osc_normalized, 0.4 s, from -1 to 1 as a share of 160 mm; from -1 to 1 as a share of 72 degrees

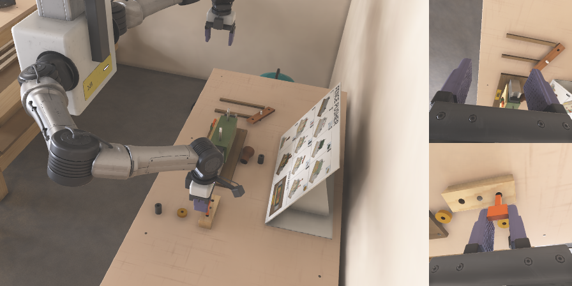R 535 -326 73, 0 0 -100, -1 -100 0, 23. L 420 321 249, 0 0 -100, 100 -1 0, 75. Base. Camera 716 -1164 989, -15 76 -63, 97 24 6

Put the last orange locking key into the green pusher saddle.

[-0.099, 0.350, 0.256, 0.000, 0.000, 0.000, 1.00, 0.000, 0.000, 0.000, 0.000, 0.000, 0.000, -0.60, 0.000, 0.000, 0.000]
